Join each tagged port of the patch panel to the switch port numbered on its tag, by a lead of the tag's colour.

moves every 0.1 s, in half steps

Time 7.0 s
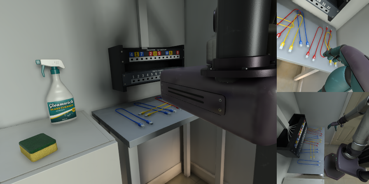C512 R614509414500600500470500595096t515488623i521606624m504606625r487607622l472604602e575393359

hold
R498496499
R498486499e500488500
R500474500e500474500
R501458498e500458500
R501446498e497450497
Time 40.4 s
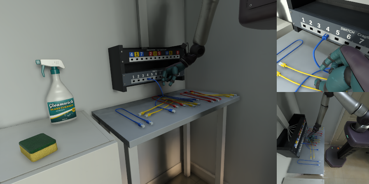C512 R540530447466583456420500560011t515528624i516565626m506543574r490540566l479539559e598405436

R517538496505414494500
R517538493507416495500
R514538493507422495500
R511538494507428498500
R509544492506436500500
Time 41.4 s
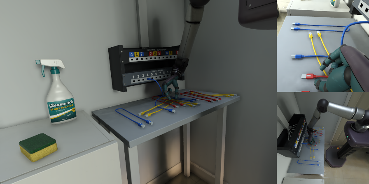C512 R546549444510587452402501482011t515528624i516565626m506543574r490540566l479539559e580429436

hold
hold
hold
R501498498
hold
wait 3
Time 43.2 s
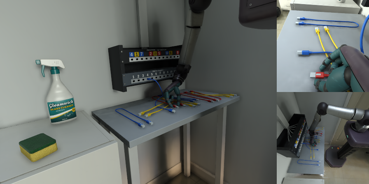C512 R546557437511587452402501481011t516528624i516565626m506543574r490540566l479539559e579434436

Rt499505500i499495500
hold
Ri500495500
Rt499505500i500493500
Rt499505500
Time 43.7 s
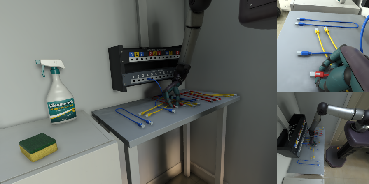C512 R546557437510587452402501481004t515533625i516561627m506543574r490540566l479539559e579434436

R507508498t499505500i500492499
Rt500502499i500494498
Rt500508497i501487496m500500499r500500499l500500499
Rt501515494i503481493m500500497r500500497l500500497
Rt502520493i504478491
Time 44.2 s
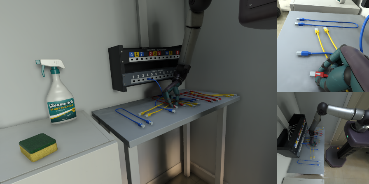C512 R546557438510587452402501481001t516535624i516558626m506543572r490540564l479539558e579434436

R507504498m500500497r500500497
R505498497i502478491m500500497r500500497l501501498
R504490498t501517494m500500497l501501498
R503482503m500500497r500500497l501501498
R502476504t503518493i504479491m500500497l500500498
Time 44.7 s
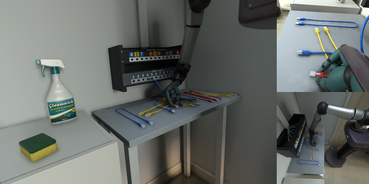C512 R546555438511587452402502481001t515535624i516558626m506543568r490540560l479540554e579433436

R500474503t502513496i502485495m500500497r500501497l500500498
R502480501t502508498i502490497m500500497l500500498
Rt501509497m500500497r500501498l500501498
Rm500501498r500501498
Rm500501498
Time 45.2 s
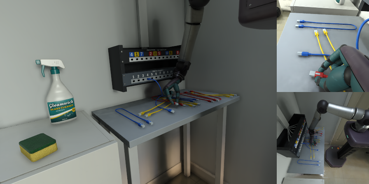C512 R546553438511587452402502481002t516534624i516558626m506544564r490541557l478541552e578429435

hold
Rr499501499l500501499
R501494498t500512497i501488496
R501474498t500513496i501487495
R498450499500504500500i502487495r500501500e508454499
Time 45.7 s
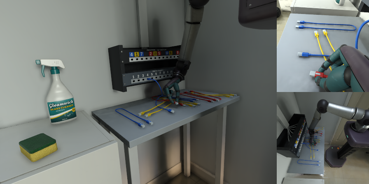C512 R546551438511587452402502481002t516534624i516557626m506545563r490542556l478542551e578429435

R497432497500518500500t501513496
R494426495499534502500
R491434492499548502500
R489448491499556502500
R487460491499562502500
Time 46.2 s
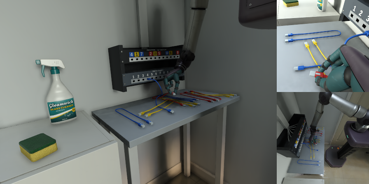C512 R544538437497587451400501508002t516534624i516557626m506545563r490543556l478542551e584414435

R487466491500564503500
R485470490500566503500
R485472490499568502500e574466504
R484474488499570502500
R482474487499570502500
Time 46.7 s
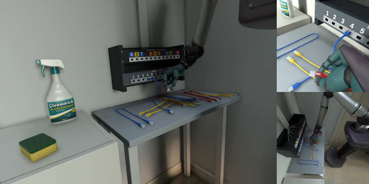C512 R539532436473587458415499552002t516534624i516557626m506545563r490543556l478542551e597405436

R482476484499570502500
R481476486499570502500
R479478487500572500500
R480480490500572500500t501515495i502486495
R481482491501574498500t502517494i503483494
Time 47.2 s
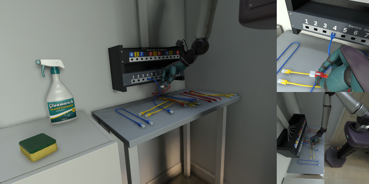C512 R534528434455586474449499586002t515534624i516557626m506545563r490543556l478542551e595401434

R480482493501574498500t502520493i503481493
R480482493501574498500t502522492i503478491
R477482493503572500500t503524490i504476489
R474482493502572501500t503526489i503473487
R473482495502574501500t506525489
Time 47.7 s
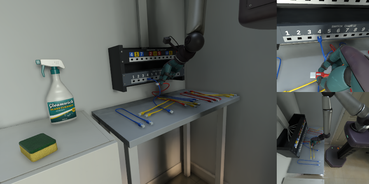C512 R529525434449586497491499600001t512535624i517557626m506545563r490543556l478542551e577398426

R470482495502574501500
R469482496503574500500i505474488
R469482496503572500500
R469484496502570501500
R467486498502568501500
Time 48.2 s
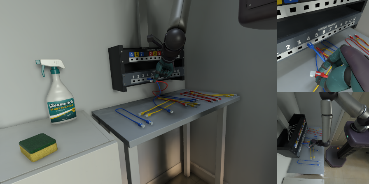C512 R522521434454585525544497590001t515535624i516557626m506545563r490543556l478542551e562398418

R467486501500566500500t504522491i504477490
R469488502501562498500t504515495i503484494
R470488503500560500500t504512496i502487495
R472490505500556500500t503512496
R471492509500552500500
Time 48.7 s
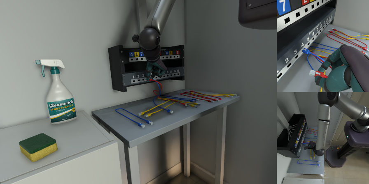C512 R516519436469585542577497564002t517535624i516558626m506545563r490543556l478542551e555403414

R470494513501546498500
R469498518501542498500
R469502526500532500500
R470508535500522500500
R473512537500512500500
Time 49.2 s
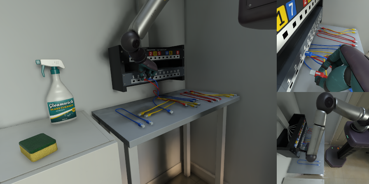C512 R510519441480585549590496543002t517534624i516558626m506545563r490543556l478542551e551410413

R477512535
R486510525
Rt500513496i502487496
hold
hold
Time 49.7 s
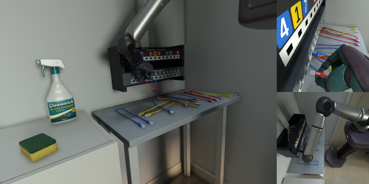C512 R507521445481585549591496542002t516535624i516558626m506545563r490543556l478542551e549414413

hold
hold
hold
hold
hold
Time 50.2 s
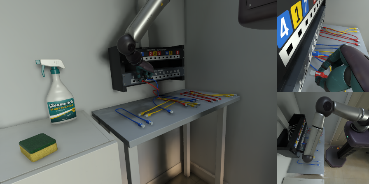C512 R507521445481585549591496542002t516535624i516558626m506545563r490543556l478542551e549414413

R499498504
R495500509
R494500510
R495500509
R498498506
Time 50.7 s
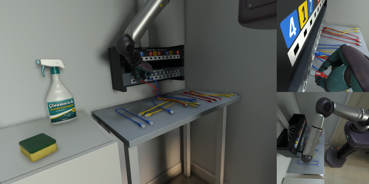C512 R506521447481585549591496542002t516535624i516558626m506545563r490543556l478542551e549415413

R499498504
R499498504
R498498506
hold
hold
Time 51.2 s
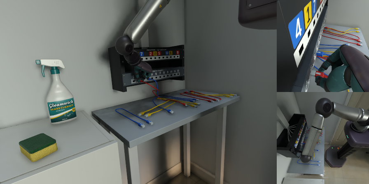C512 R505521448481585549591496542001t516535624i516558626m506545563r490543556l478542551e549415413

hold
R500498506i502486495
R498498509
R495498512
R494498513t502511497i502488496
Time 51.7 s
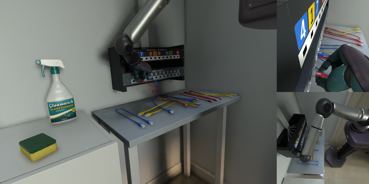C512 R504521449481585549591496542001t515535624i516558626m506545563r490543556l478542551e549416413

Rt501504499i501496499
R499498504t501499500i500501500
R502498501t501496500i499503500
R505498497t501495500i499504499
Rt501496500
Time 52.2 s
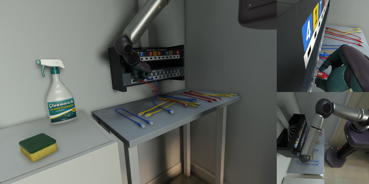C512 R504521449481585549591496542007t515531624i515562626m506545563r490543556l478542551e549416413

R505498494502502501500t501500500i500504500m500500501r500500501l500500501
R507500492505500504500t500501500i500502500m500499505r500498504l500498504
R509502489509498508500i500500499m500499504r500499503l500499503
R512504486515498510500i500499499m500499507r500498506l500499504
R513506485518496513500m500500505r500500504
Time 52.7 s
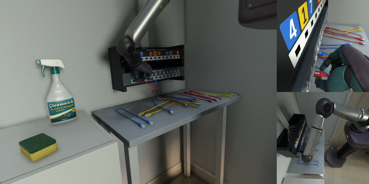C512 R505521448478581554591497542007t515531624i516564625m506543569r490541561l478541555e549415413

R513506482519496514500i500499500r500500504l501498504
R513506485519496514500m500501503r500500502l501498503
R512504486518496513500m500500502r500500502l501499503
R509504487515496510500m500500502r500500502
R508502491510498506500m500500502r500500502
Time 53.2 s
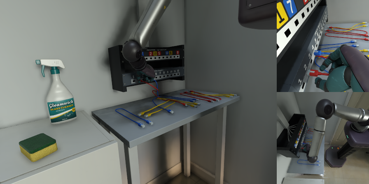C512 R506522445469572562589500545007t515531624i516563625m506543573r490541565l479539559e546415410

Rr500499501
R504498498503500503500
hold
hold
Rt500504500i500496500
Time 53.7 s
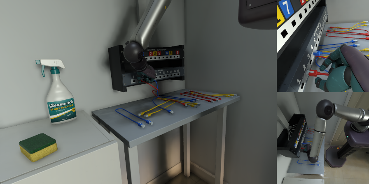C512 R506522445468570563589500545007t515531624i516563625m506544574r490540566l479539559e546415410

hold
Ri500496500
Rt500503500i500496500
Rt500503500i501496500
Rt500503500i501496500
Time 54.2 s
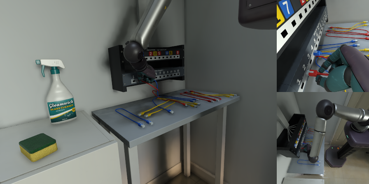C512 R507522445468570563589500545000t515537624i516557626m506544574r490540566l479539559e546415410

Rt500503500
Rt500504500i500501500
Rt500505499i500494498
Rt501515494i502483493m500500497r500500498l500500498
Rt503524489i505473488r500500497l501500497
Rt503526487i506471486m500500497
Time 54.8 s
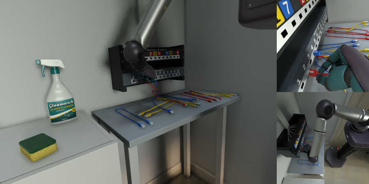C512 R506522445468570563589500545000t515540624i516555625m506544572r490540564l479539558e546415410

Rm500500497r500500497l501501497
R497498503t503526488m500500497r500500497
R492498509m500500497l500500498
R487496515m500500497r500500497l500500498
R481494521m500500497l500500498
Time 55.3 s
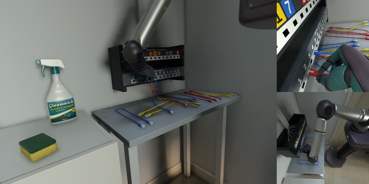C512 R506522445468571563589500545000t515540624i516555625m507544567r490540560l479540554e546416410

R480494525
R479494527m500500497r500501498l500501498
R479496527
R476496527
Rt506524489m500501498r500501499l500501499
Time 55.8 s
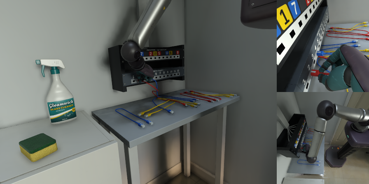C512 R505522447469571563590500544000t512542623i516557626m507544564r490541557l478541551e546416410

Rm500501499
R487500518t505515493i504478490m500500502r500500501l500500501
R495502509t504500499i501493497m500497504r499501504l501499503
R504502501t504489501i500504499m500500507r500499505l501498507
R511502494t504487502i499506499m500500505l500499504
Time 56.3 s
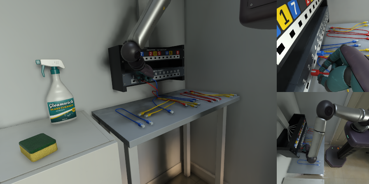C512 R504522447469571563590500544000t514538623i516560625m507544569r490541561l479540556e546416410

R512502492t503487502i499506500m500500503r500498504
Rt500494501m500500502l500500502
Rt500499500i500501500m499500502r500500502
R507498495500500500500m499500502r500500502
Ri500499500m500500502l500500501
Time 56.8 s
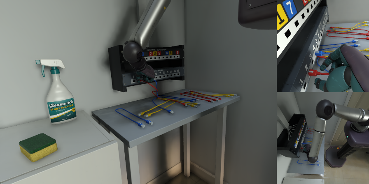C512 R506522446468570563589500545009t515530624i515564625m506544572r490540565l478540558e546415410

Rm500500502r500500502l500500501
R501498498
R503494497
R509478487
R520462475500498500500
R529450459498486499500
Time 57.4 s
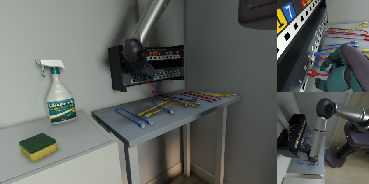C512 R507520444468571563589500545009t515530624i515564625m506544574r490540566l478540559e546413409

R539452447496470499500
R540470442494450498500
R538494445493436496500t500498500i500502500
R532516451492426493500
R527532454492420491500
